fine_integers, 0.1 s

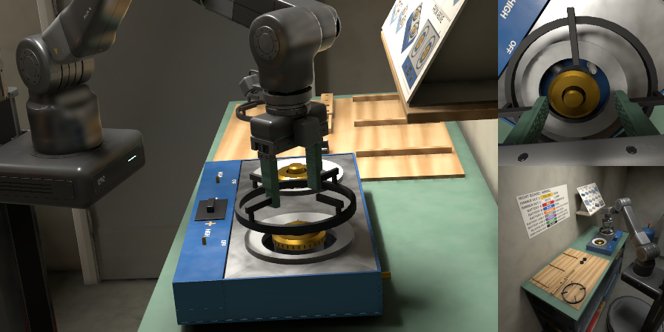R 666 -331 968, 0 0 -100, 46 89 0, 74. Base. Camera 1037 -1394 1416, -36 87 -34, 93 35 -8
66621,-33094,96756,-7433,-30511,-25,7394,0,0,0

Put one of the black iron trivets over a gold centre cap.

67379,-34876,95124,-7462,-30556,27,10989,12,-5,-4
